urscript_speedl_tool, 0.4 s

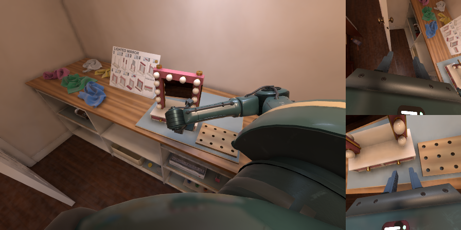R 55 483 432, 23 78 58, 94 -2 -34, 30. L -470 119 115, -46 71 54, 76 0 65, 54. Base. Head -35 44. Camera 605, 0 70 72, 100 0 0

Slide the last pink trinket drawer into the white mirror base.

halt
